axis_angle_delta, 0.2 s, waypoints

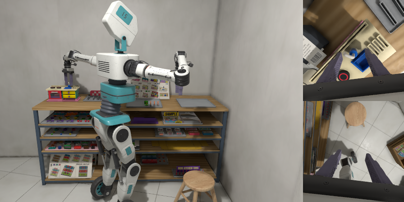R 352 -328 240, 0 0 -100, -48 -88 0, 70. L -57 812 158, 0 0 -100, 33 -94 0, 66. Base. Camera -737 -1365 565, 61 75 -26, 78 -62 2

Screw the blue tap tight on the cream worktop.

right position: 0.0 0.0 0.0
left position: 0.1 0.0 0.0; rotation: 0.00 0.00 1.00 26.0
base: 0.0 0.0 0.0
